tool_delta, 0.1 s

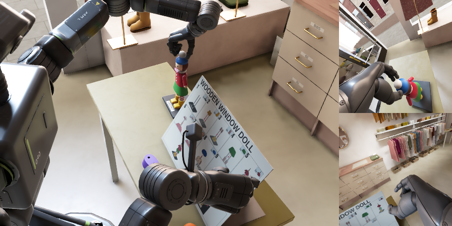R 155 607 433, 30 65 70, 92 0 -39, 24, tips 15 20 124, 15 74 125, 6 43 74, -10 40 66, -21 39 60. L 53 714 1054, 0 100 0, 82 0 -57, 33, tips 15 -23 124, 24 -70 125, 6 -70 125, -10 -40 66, -21 -39 60. Base. Camera 982, 1 70 72, 100 -1 0

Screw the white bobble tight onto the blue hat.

R500500500500500500501t500500500i500500500m500500500l500500500 L500500499500500468501t500500500i500500500m500500500r500500500l500500500 B500500500
